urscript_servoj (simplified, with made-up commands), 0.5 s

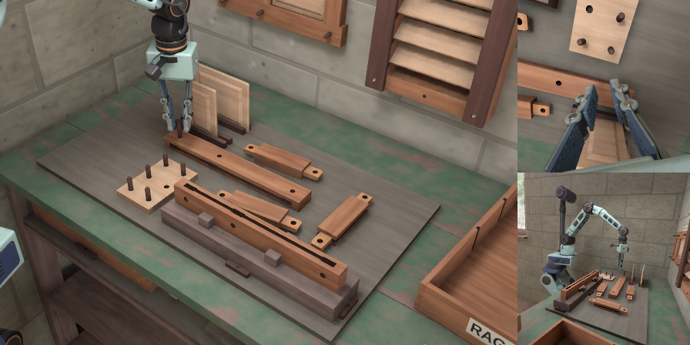R joints 23 33 1 90 -1 56 -35, 529 -210 122, 1 -1 -100, -22 98 -1, 23. Torso joints 312. Base. Camera -476 -742 878, 74 25 -62, 33 -94 2
servoj([0.4049, 0.5847, 0.0125, 1.5698, -0.0169, 0.9760, -0.6059])
rq_move(213)
set_torso([0.312])
set_base([0.000, 0.000, 0.0000])

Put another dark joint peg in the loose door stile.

servoj([0.5156, 0.5187, 0.0012, 1.7464, -0.0037, 0.8773, -0.7278])
rq_move(208)
